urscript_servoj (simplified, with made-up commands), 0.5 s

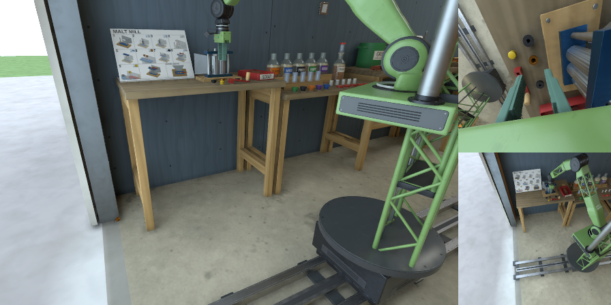R joints -8 40 97 0 43 -64, 876 120 914, 0 0 -100, 95 -31 0, 37. Torso joints 583. Base. Camera -192 1126 1018, 65 -65 -40, -70 -71 1
servoj([-0.1462, 0.6975, 1.6974, -0.0006, 0.7468, -1.1109])
rq_move(165)
set_torso([0.583])
set_base([0.000, 0.000, 0.0000])

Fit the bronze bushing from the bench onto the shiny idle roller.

servoj([-0.1483, 0.7592, 1.7357, 0.0009, 0.6463, -1.1098])
set_base([0.000, 0.000, 0.0005])
